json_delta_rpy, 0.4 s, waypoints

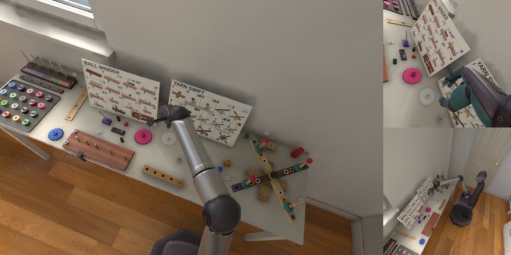R 575 377 237, 0 0 -100, 76 65 0, 32, tips 15 23 124, 24 70 126, 6 71 125, -10 40 66, -21 39 60. Base. Camera 116 168 1058, 50 9 -86, 35 -93 10

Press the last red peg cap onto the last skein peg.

{"arm": {"position": {"x": 0.2, "y": -0.5, "z": 0.0}, "rotation": {"roll": 0.3, "pitch": 0.2, "yaw": 0.2}, "thumb": {"thumb_x": 0.1, "thumb_y": -0.8, "thumb_z": 0.0}, "index": {"index_x": 0.0, "index_y": -0.1, "index_z": 0.0}, "middle": {"middle_x": 0.0, "middle_y": -0.1, "middle_z": 0.0}, "ring": {"ring_x": -0.1, "ring_y": -0.2, "ring_z": -0.7}, "little": {"little_x": 0.2, "little_y": 0.0, "little_z": 0.0}}, "base": {"forward": 0.3, "left": 73.6, "turn_left": 0.0}}
